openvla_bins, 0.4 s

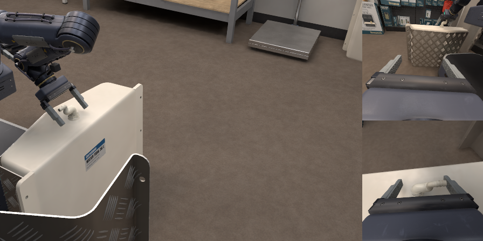R -359 -24 1313, 60 78 16, -44 49 -75, 110. L -679 -290 1732, 76 53 -39, -62 40 -67, 110. Camera 1198, 5 -83 -56

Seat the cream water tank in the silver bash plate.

136 96 99 126 145 140 255 128 128 128 128 128 128 255
